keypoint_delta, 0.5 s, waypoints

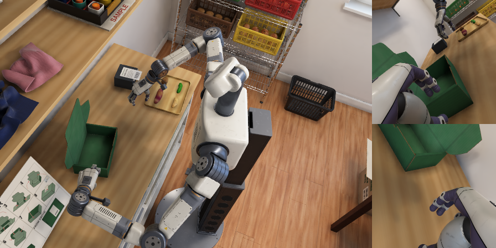R -37 1404 1196, 0 100 0, -89 0 -45, 59, tips 15 10 125, 24 84 126, 6 85 125, -10 40 66, -21 39 59. L -194 1385 707, 3 90 44, -7 44 -90, 38, tips 15 -20 125, 23 -73 126, 6 -73 125, -10 -40 66, -21 -39 60. Base. Camera 2366, 12 79 60, 99 -15 0

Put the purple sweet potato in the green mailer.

R596520614511501449487500548t500498499i500501500m500501500r500500501l500500501 L499501499501497505500501497t500498500i500501499m500502499r500499500l500500500 B500500500
